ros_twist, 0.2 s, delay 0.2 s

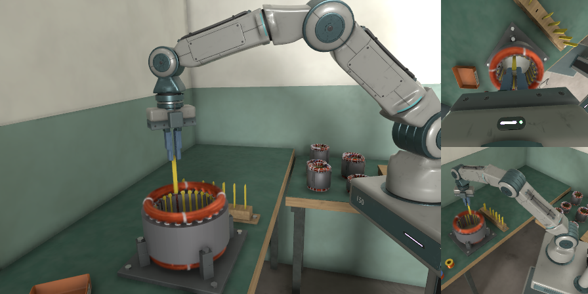R 681 -81 247, 1 0 -100, -95 -31 -1, 9. Base. Camera 650 639 459, -12 -96 -27, -99 13 -4

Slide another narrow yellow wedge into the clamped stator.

twist: {linear: {x: 0.000, y: 0.000, z: -0.081}, angular: {x: 0.01, y: 0.06, z: 0.00}}
gripper: {position: 0.000}
cmd_vel: {linear: {x: 0.000, y: 0.000}, angular: {z: 0.00}}
